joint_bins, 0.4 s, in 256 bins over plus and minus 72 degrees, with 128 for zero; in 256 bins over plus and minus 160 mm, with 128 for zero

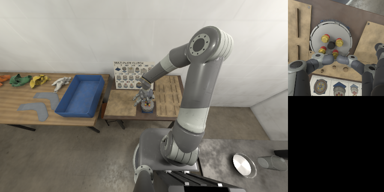R joints 15 36 41 126 -54 39 -51, 456 155 110, 0 0 -100, -18 98 0, 4, tips 0 -16 158, 30 103 172, 0 11 161, -30 107 170. Torso joints 844. Camera 10 159 874, 55 1 -84, 3 -100 0

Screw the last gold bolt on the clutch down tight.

115 123 113 127 145 122 203 0 128 128 128 128 124 130 128 128 128 128 128 128 128
